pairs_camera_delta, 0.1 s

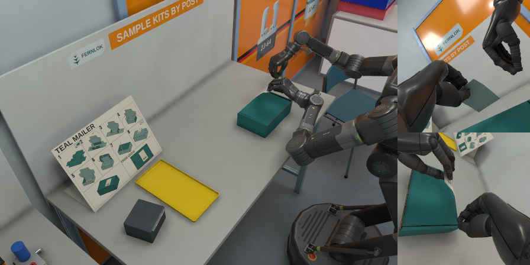R 401 -286 1745, -6 77 63, -92 19 -33, 0, tips 15 44 124, 22 53 126, 4 50 125, -12 50 122, -28 53 109. L 357 -220 1649, -69 0 73, 38 85 36, 0, tips 16 -42 124, 22 -53 125, 4 -52 126, -13 -49 121, -27 -50 110. Base. Camera 1125, -2 -75 -66

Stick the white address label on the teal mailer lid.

R: position x=+1 y=+0 z=-2 rotation rx=+0.4 ry=+0.2 rz=+0.1 thumb thumb_x=+0 thumb_y=+3 thumb_z=-1 index index_x=+0 index_y=-3 index_z=-1 middle middle_x=+0 middle_y=-1 middle_z=+0 little little_x=+0 little_y=+0 little_z=+0 | L: position x=+1 y=+1 z=-2 rotation rx=+0.0 ry=+0.2 rz=+0.0 thumb thumb_x=+1 thumb_y=-10 thumb_z=-4 index index_x=-1 index_y=+6 index_z=-3 middle middle_x=+0 middle_y=+3 middle_z=-1 ring ring_x=+0 ring_y=+0 ring_z=+0 little little_x=+0 little_y=+0 little_z=+0 | base forward=+0 left=+0 turn_left=+0.0
